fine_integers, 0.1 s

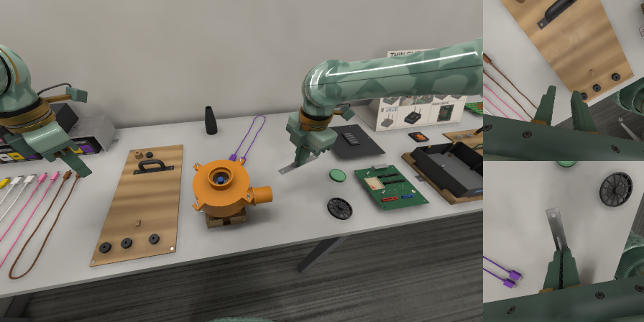R 514 -162 925, 0 -2 -100, -88 -48 1, 2. L 438 358 983, -1 -1 -100, -62 -78 1, 25. Base. Head 0 48. Camera 179 0 1291, 67 0 -74, 0 -100 0
51435,-16232,92519,26882,-15968,82,192,43756,35814,98336,29552,-10357,-74,2479,0,0,0,-8,8361

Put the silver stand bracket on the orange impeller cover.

50796,-14619,94868,27705,-14397,-29,0,43750,35824,98337,29551,-10359,-69,2480,7,3,-1,-13,8358
